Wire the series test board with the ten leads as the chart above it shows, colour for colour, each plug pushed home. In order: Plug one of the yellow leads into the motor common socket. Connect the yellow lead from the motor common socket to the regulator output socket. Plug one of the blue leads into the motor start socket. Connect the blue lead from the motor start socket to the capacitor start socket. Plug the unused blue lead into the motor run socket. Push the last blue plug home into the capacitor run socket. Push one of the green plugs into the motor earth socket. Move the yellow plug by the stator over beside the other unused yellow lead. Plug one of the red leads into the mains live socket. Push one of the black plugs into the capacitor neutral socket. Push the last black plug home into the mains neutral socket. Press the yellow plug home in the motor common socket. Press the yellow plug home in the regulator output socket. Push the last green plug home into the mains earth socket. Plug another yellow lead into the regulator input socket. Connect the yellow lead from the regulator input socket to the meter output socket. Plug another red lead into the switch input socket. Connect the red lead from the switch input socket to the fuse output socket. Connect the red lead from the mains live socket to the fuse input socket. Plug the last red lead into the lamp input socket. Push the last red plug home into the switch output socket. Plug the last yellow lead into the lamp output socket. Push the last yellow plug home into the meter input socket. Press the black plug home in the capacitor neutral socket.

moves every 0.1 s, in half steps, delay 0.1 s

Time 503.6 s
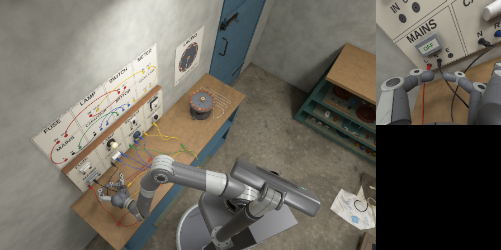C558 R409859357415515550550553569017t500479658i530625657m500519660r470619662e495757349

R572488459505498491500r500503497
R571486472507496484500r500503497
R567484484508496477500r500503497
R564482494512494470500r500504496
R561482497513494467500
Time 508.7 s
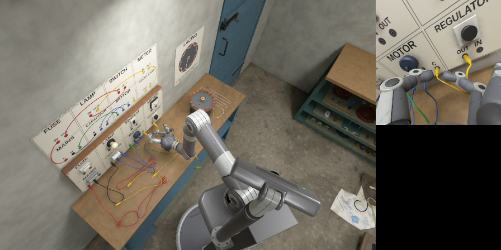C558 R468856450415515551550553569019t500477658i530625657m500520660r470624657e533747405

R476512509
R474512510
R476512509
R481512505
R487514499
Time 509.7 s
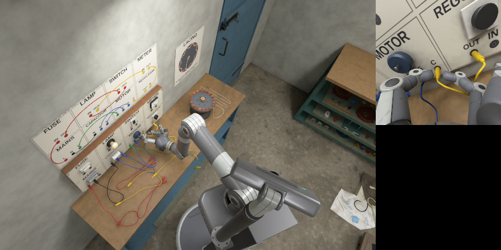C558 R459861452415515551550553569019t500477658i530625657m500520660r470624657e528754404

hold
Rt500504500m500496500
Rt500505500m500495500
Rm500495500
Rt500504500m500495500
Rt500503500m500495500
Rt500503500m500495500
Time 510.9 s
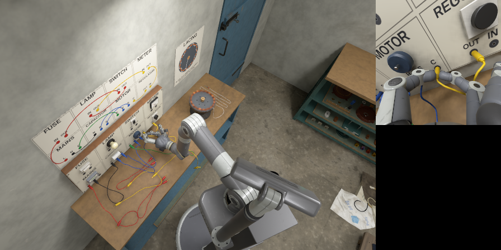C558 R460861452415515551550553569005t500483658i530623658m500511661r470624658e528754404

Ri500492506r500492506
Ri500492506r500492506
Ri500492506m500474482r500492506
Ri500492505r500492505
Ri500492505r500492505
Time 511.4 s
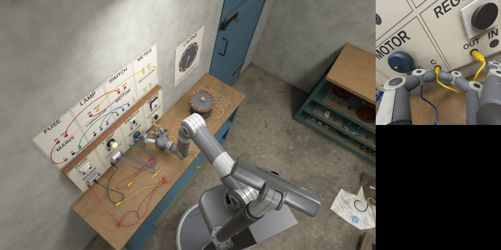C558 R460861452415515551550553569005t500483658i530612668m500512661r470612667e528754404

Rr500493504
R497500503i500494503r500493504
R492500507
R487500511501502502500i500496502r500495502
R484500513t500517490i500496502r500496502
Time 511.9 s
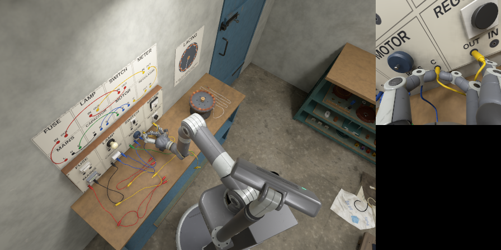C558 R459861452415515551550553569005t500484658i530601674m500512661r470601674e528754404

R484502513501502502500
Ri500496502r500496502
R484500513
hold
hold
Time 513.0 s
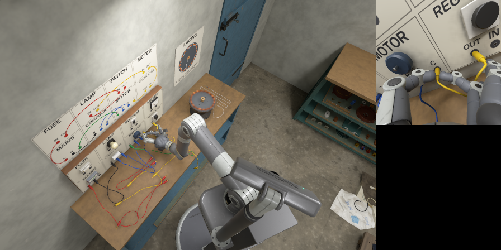C558 R458861452415514552550553568009t500482657i530612667m500514659r470615665e528755405

R510498492t500498500m500506500
R515494490m500503500
R525490482e507488502
R537486473m500499500e509482501
R546486465m500497500
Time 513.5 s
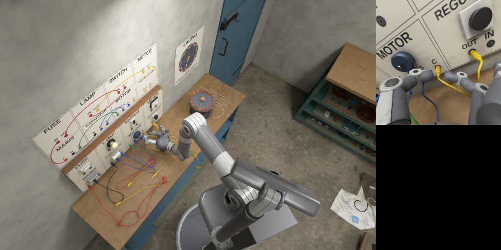C558 R462860450416514552550553568023t500477657i530624657m500523660r470625657e529753405

R557486460
R567486457502500499500
R572484459506498498500e530490516
R573480473510498494500e525486509
R572478493515498490500e527480509
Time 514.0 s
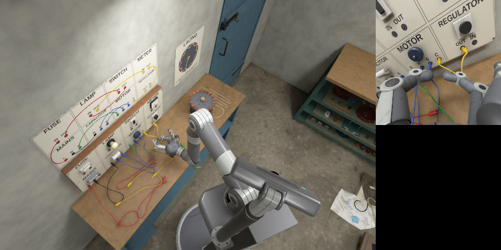C558 R479856439416514552551551569020t500477658i530624657m500520660r470625657e537748408

R569478522520498486500e520480503
R562484549524500484500e511484500
R543492560523500482500
R524498561523500482500
R496502555521500483500
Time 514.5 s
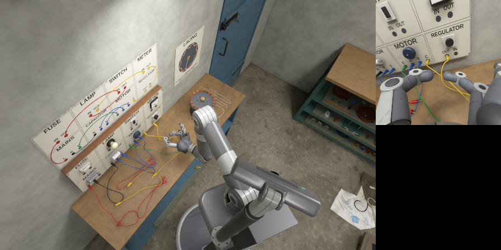C558 R496852446418516554556530577020t500477658i530624657m500520660r470625657e540742409

R471506548518500485500e464508480
R454508542516500487500e456510474
R447508540515502488500e457512474
R448506538512502491500e463510476
R455506533510502492500e469510480
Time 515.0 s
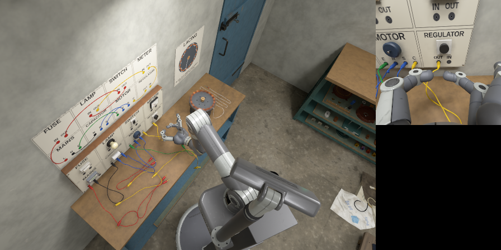C558 R488853460419517556558507581020t500477658i530624657m500520660r470625657e532745404

R468506523506502493500e476508483
R479502512503502497500
R491500506501502497500
R497500503
hold
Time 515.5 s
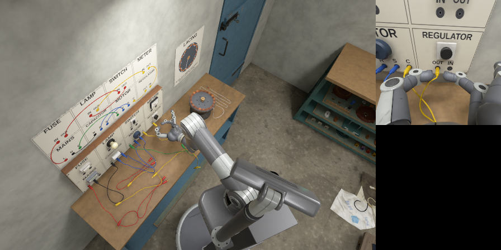C558 R480854466420517558559500581020t500477658i530624657m500520660r470625657e527747400

hold
hold
R496502501
R490506506
R484510513
R480512514
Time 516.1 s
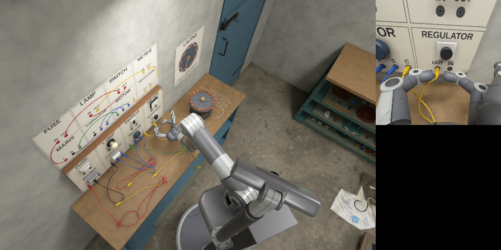C558 R479855466421518558559500581020t500477658i530624657m500520660r470625657e526748400

R480514514
R482514514
R487516510
R491516506
R495512504e494516500
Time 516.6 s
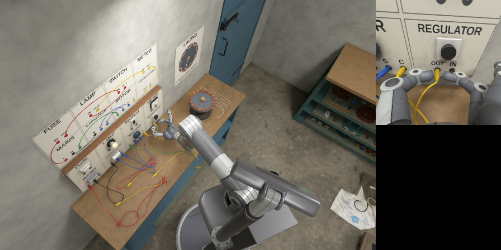C558 R474859470420518558559500581020t500477658i530624657m500520660r470625657e524752401

R499510503e493512498
hold
hold
hold
Rt500504500m500495500
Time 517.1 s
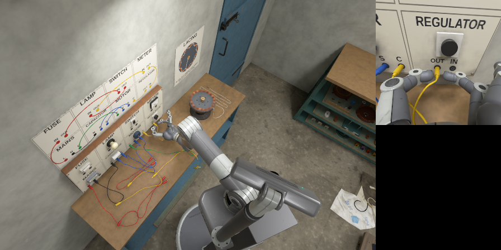C558 R473861471421518558559500581020t500477658i530624657m500520660r470625657e523755401

hold
Rt500504500m500495500
Rt500504500m500495500
Rm500495500
Rt500501500m500495500
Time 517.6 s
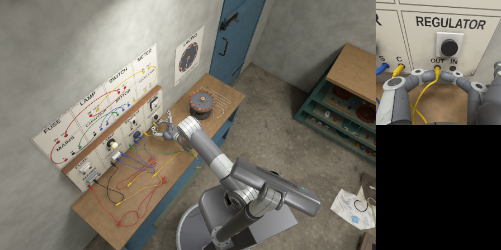C558 R473861471421518558559500581008t500482658i530624657m500513660r470625657e523755401

Rt500498500m500495500
Rt500502499i500500501m500496498
Rt500503498i500498502r500498502
Rt500505498i500495504m500496497r500497503
Rt500505498i500493505m500495497r500496503
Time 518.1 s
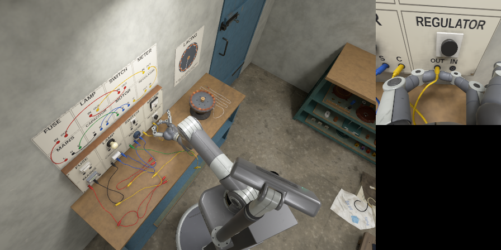C558 R474861471421518558559500581006t500482658i530623658m500511660r470624658e523755401

Rt500505498i500494505m500494497r500496503
Rm500493496r500496503
R497500503501500502500t500506498i500495504m500492496r500492506
R491500506t500506497i500492506m500491495r500492506
R487500510503500501500t500507497i500492505m500490495r500492506
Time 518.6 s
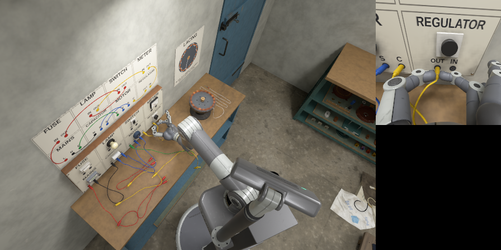C558 R473861471420517558559500581006t500482658i530615665m500511660r470615664e524755401

R483500511i500492505r500492505
R483500511501500502500i500494504m500489494
Rt500508496m500488493
Ri500499501m500487493r500498501
Rt500509496i500501499
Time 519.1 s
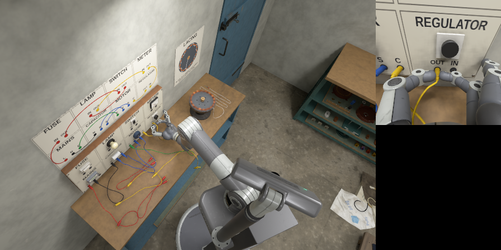C558 R472861472420516558559500581006t500483657i530605671m500512659r470606670e523756401

Rm500486493r500501500
Rt500510496m500485492r500501500
Rm500484492r500499500
Rt500505498m500492496r500499500
R493500505t500500499m500499500
R495500504t500498500i500499500m500501500
R498500501t500497500m500503500
R503500497t500496500m500504500
R505500496t500497500
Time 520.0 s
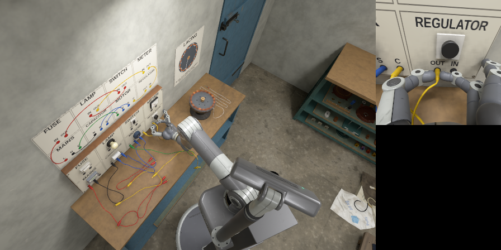C558 R472861472420516558559500581009t500481657i530605670m500513659r470606670e524756401

R509498494t500499500i500506497m500504500r500506497
R515494490t500500501i500512492r500511493
R527490481i500514490r500513491
R537486473i500511492m500501501r500511491e510484503
R547484467i500507495r500508493e512478502
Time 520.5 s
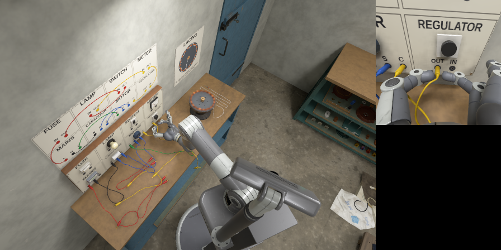C558 R476860469420516558559500581016t500479658i530615664m500518659r470616664e525754402

R556484463499502498500i500505496r500505496
R567482463498506494500
R577480461496508491500r500501499
R581482460496510489500i500501499e516456492
R581486460495512487500r500501499e508460486
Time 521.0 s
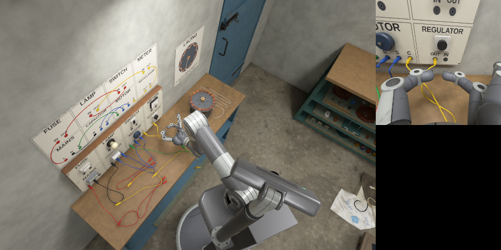C558 R493855459424521562563499578016t500479658i530624657m500518660r470624657e530744402

R577494455493512483500r500504496e507466484
R573504452493512483500e504474488
R566510455491512482500r500503497e498476484
R554510462488512479500r500504497e490468469
R541508469482510477500e483456451
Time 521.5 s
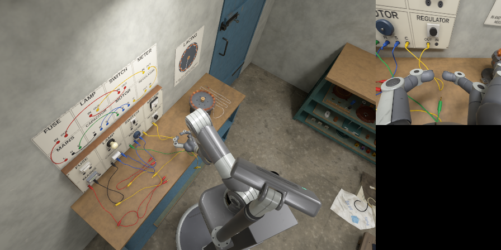C558 R514855447436536568570493571016t500479658i530624657m500518660r470622659e532735398

R529506476478508476500r500502498
R525504482477508475500
R524504484476508473500
R522504485474510472500
R522502485474510472500
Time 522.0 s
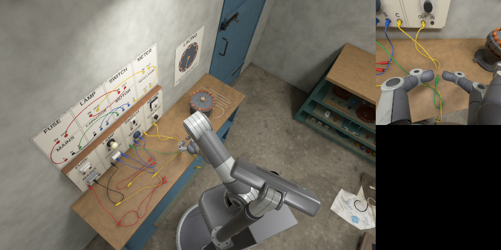C558 R523857440452561563574490566016t500479658i530624657m500518660r470625657e529721383

R521502483475508473500e510452444
R519506484475508475500
R517512489484508481500
R514522492494506490500
R507536495504502500500
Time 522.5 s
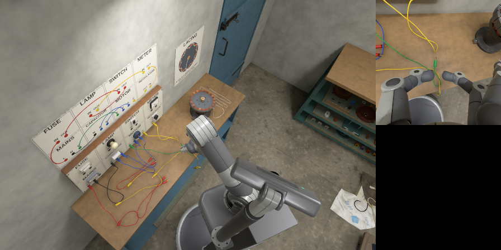C558 R530859435472581551577487563016t500479658i530624657m500518660r470625657e531710371

R500548500517502511500e438580529
R498552501526500516500
R498554501529500519500
R501552502529500519500e458630557
R499550503529500519500
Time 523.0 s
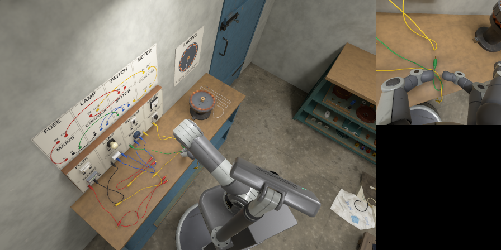C558 R530871435466570563579485559016t500479658i530624657m500518660r470625657e518732381

R497542499524498517500
R499530498516498513500
R500516500509500507500
R500506500
R500502500503500501500
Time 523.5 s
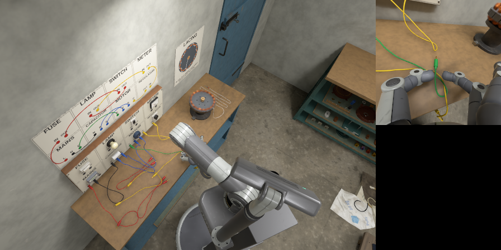C558 R530881436459553574581484557016t500479658i530624657m500518660r470625657e515756391

hold
hold
hold
hold
R494502507
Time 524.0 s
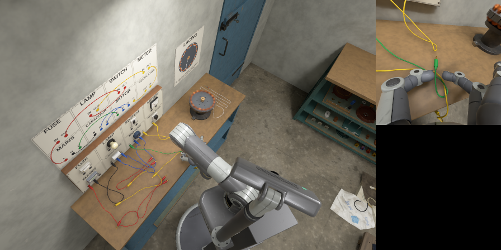C558 R530881436458552574581484557016t500479658i530624657m500518660r470625657e515757392

R489506515
R482512526e496506495
R477518535e493508494
R480520531e495510498
R483520524e496514500
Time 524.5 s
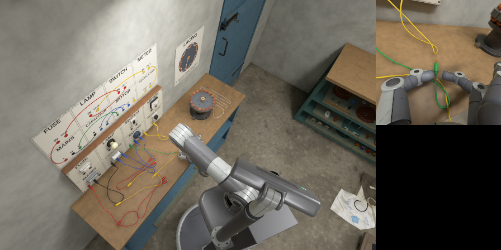C558 R526884441458552574581484557016t500479658i530624657m500518660r470625657e514758391

R491520514e496516501
R496520506e499520503
R499514503e499510503
R500510500e498506501
Re497508499
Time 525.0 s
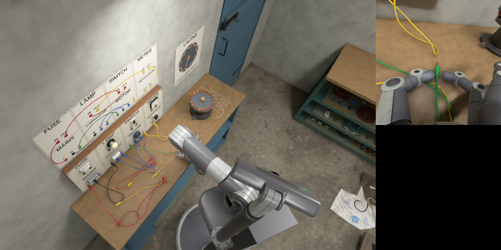C558 R523888445458552574581484557016t500480657i530624657m500518660r470625657e513761392

hold
R501508502
hold
Rt500503501m500495500
Rt500504501
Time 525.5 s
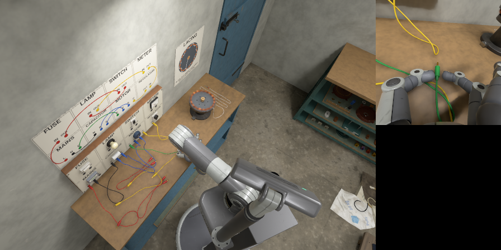C558 R523888445458553574581485557015t500480657i530624657m500518660r470625657e514761392

Rt500504501m500495500
Rt500504501m500495500
Rt500499500m500495499
Rm500494500
Rt500503498i500499501m500495497r500499501
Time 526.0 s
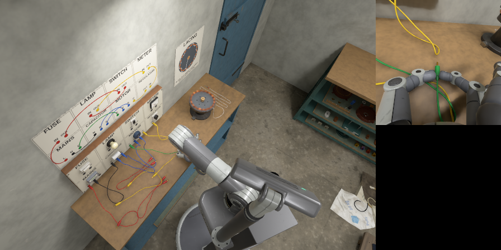C558 R523888445458553574581485557006t500482658i530624657m500511660r470625657e514761392

Rt500510496i500495504m500487492r500494505
Rt500516492i500493506m500479485r500493506
Rt500518491i500492506m500476483r500493506
R503506503t500518490i500492506r500492506
R503500503i500492506r500492506
